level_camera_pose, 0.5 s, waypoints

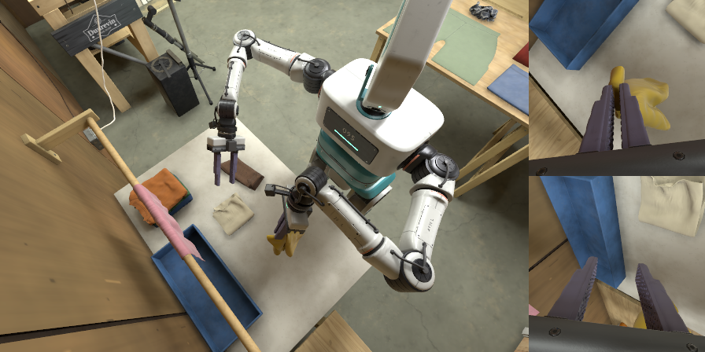R -180 907 403, -11 68 -73, 79 51 35, 50. L 14 833 191, -29 92 -27, -7 26 96, 8. Base. Camera 1152, -3 91 42, 100 4 0
R455727351489568427579551535050 L503708298471592473493526596008 B500500500

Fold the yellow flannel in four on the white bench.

R459732349507557418586538534050 L503708296470592473521534592005
